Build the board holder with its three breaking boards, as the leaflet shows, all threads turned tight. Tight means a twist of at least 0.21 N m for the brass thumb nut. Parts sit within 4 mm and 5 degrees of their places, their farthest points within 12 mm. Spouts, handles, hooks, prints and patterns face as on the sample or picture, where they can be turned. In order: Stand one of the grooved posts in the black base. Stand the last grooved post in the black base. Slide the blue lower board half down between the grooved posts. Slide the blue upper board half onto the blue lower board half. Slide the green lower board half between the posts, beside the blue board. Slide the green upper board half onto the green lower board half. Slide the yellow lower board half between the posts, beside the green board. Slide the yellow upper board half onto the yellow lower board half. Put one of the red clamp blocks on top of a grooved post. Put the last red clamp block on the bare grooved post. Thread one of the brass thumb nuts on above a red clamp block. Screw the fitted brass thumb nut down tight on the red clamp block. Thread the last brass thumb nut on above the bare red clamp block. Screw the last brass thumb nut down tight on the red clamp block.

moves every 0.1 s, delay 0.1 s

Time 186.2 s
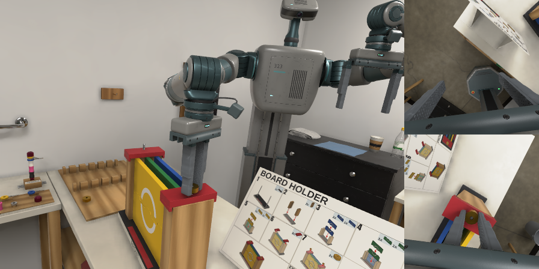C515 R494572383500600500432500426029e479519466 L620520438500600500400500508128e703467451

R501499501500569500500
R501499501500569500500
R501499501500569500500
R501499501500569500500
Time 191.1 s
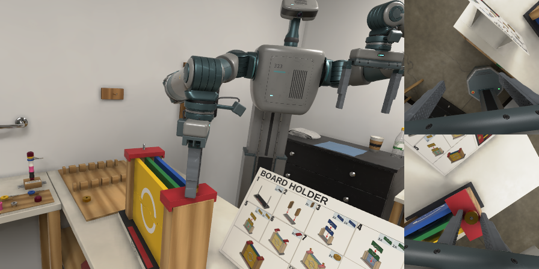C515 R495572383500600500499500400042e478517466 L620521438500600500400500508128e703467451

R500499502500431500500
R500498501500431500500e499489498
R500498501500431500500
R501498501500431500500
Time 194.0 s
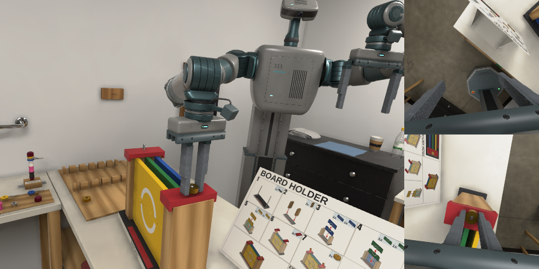C515 R494572383500600500414500449029e480520466 L620521438500600500400500508128e703467451

R501499501500568500500
R501499501500569501500
R501499501500569501500e510506497
R501499501500569501500
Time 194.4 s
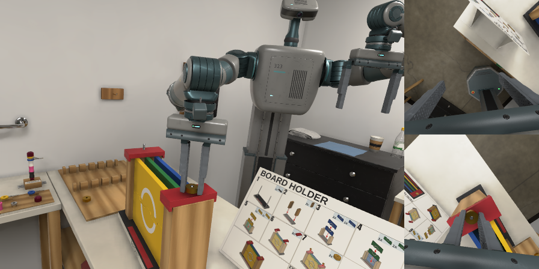C515 R494573383500600500403500525029e482523466 L620521438500600500400500508128e703467451

R501499501500569500500
R501499501500569500500
R501499501500569500500
R501499501500569500500
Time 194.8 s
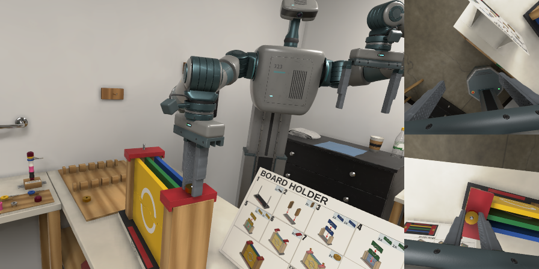C515 R494573383500600500441500581029e485526465 L620521438500600500400500508128e703467451

R501499501500569500500
R501499501500565500500
R501499501500547500500
R501499501500526500500
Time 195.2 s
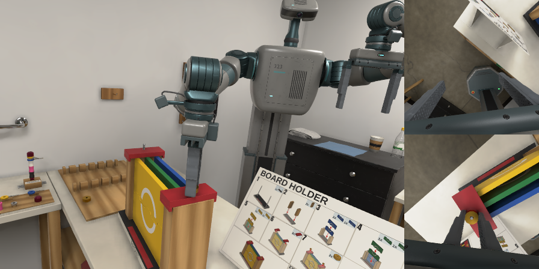C515 R494573383500600500515500599029e489530465 L620521438500600500400500508128e703467451

hold
hold
hold
hold
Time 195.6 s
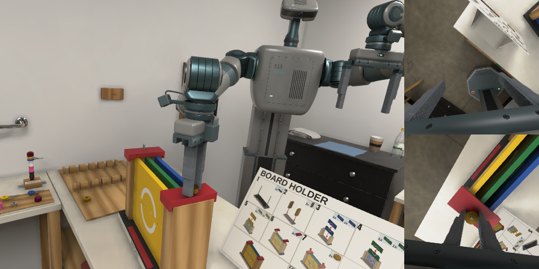C515 R494573383500600500545500589029e490531464 L620521438500600500400500508128e703467451

R501499502500500500513
hold
hold
hold
R500499502500488500500e498493498
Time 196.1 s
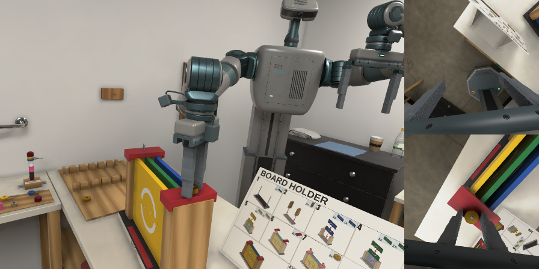C515 R495573383500600500545500589042e491531464 L620521438500600500400500508128e703467451

R500499501500468500500
R499498501500448500500
R500499501500437500500
R500499502500433500500
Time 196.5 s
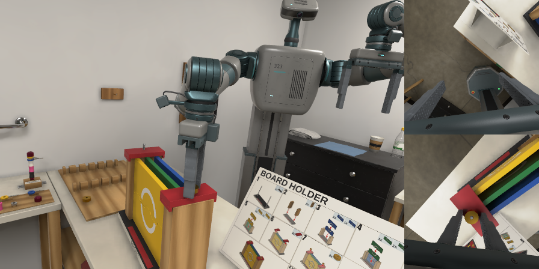C515 R495573383500600500519500598042e489529465 L620521438500600500400500508128e703467451

R500499502500432500500
R501498501500431500500
R501498501500431500500e492486499
R500499502500431500500
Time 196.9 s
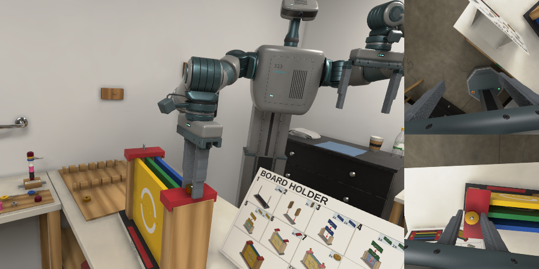C515 R495573383500600500453500588042e485527465 L620521438500600500400500508128e703467451

R500499502500431500500
R500498502500431500500
R500499501500432500500
R501499502500432500500
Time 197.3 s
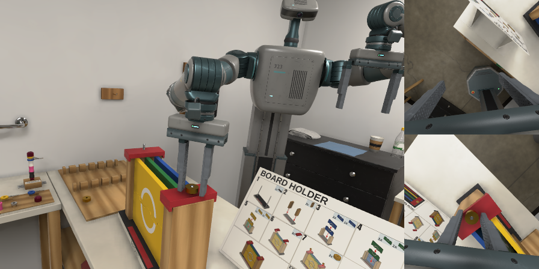C515 R494573383499600500402499520042e482523466 L620521438500600500400500508128e703467451

R501499501500431500500
R501498501500431500500
R500499502501431500500
R500499502500431500500
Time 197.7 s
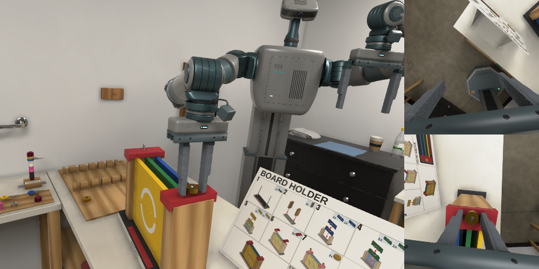C515 R495573383500600500417499445042e480520466 L620521438500600500400500508128e703467451

R501498501500431500500
R501498501500431500500e498488499
R501498502500431500500
R500499502500432500500
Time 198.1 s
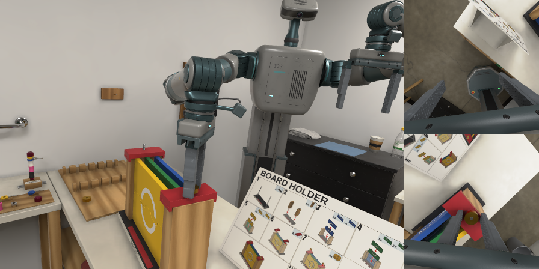C515 R495573383500600500471500404042e478517466 L620521438500600500400500508128e703467451

R500499502500432500500
R500499501500431500500
R501499501500431500500
R501498501500443500500
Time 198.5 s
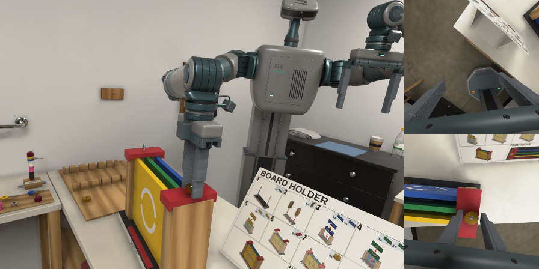C515 R494573383499600500555500416042e477515466 L620521438500600500400500508128e703467451

R501498502500464500500
hold
hold
R500499501500498500460
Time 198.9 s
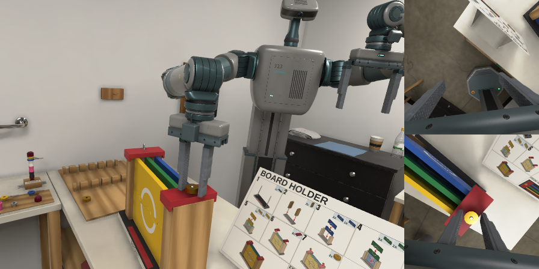C515 R495573383500600500588500453042e476513466 L620521438500600500400500508128e703467451

R500499501500499500460
R501499501500500500468
R501499501
R501499501500512500500
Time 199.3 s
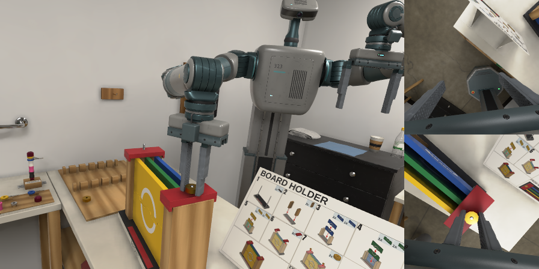C515 R494573383500600500589500455029e476513466 L620521438500600500400500508128e703467451

R501499501500533500500
R501499501500552500500
R501499501500563500500e506503498
R501499501499567500500
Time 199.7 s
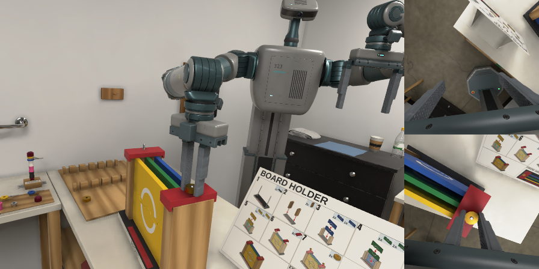C515 R494573383500600500573500431029e477514466 L620521438500600500400500508128e703467451

R501499501499568500500
R501499501499569500500
R501499501499569500500
R501499501499569500500
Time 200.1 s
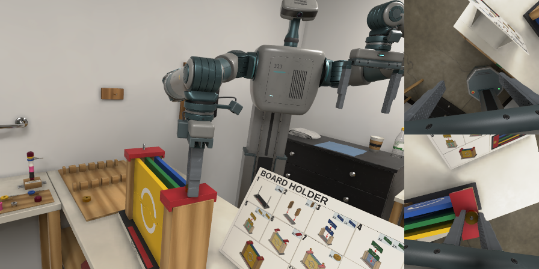C515 R494573383500600500505500400029e478516466 L620521438500600500400500508128e703467451

R501499501499569500500
R501499501499569500500
R501499501500569500500
R501499501500569500500e508505498
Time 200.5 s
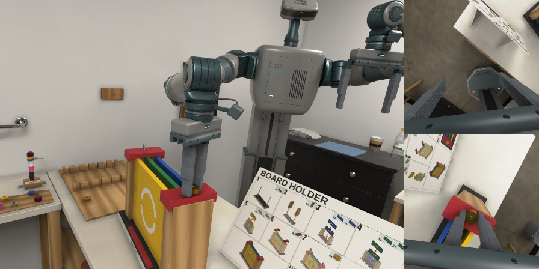C515 R494573383500600500440500420029e479519466 L620521438500600500400500508128e703467451

R501499501500569500500
R501499502500569500500
R501499502500569500500
R501499502500569501500
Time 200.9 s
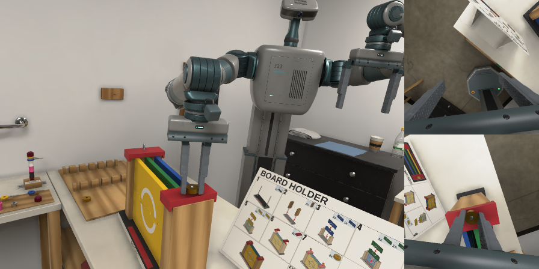C515 R494573383500600500400500496029e481522466 L620520438500600500400500508128e703467451

R501499502500569500500
R501499502500569500500
R501499502500569500500
R501499501500569500500
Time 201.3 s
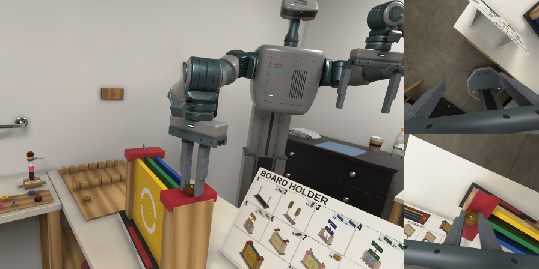C515 R494573383500600500426500568029e484525466 L620521438500600500400500508128e703467451

R501499501500569500500e513506496
R501499501500569500500
R501499501500569500500
R501499501500557500500
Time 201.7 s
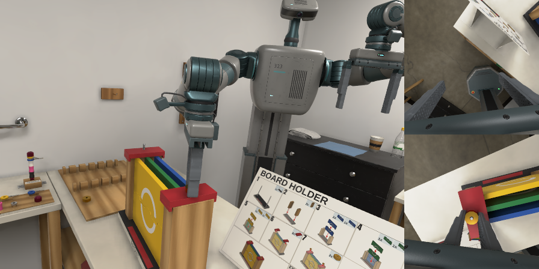C515 R494573383500600500486500599029e487528465 L620521438500600500400500508128e703467451

R501499501500536500500
R501499501500517500500
hold
hold
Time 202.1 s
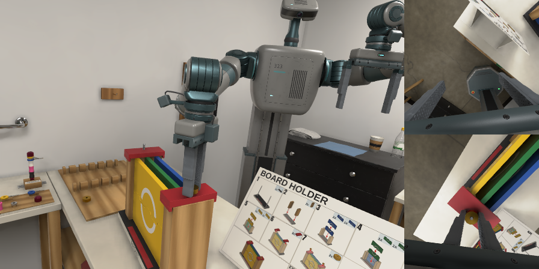C515 R494573383500600500544500590029e490531465 L620521438500600500400500508128e703467451

hold
R501499501500500500513
hold
hold
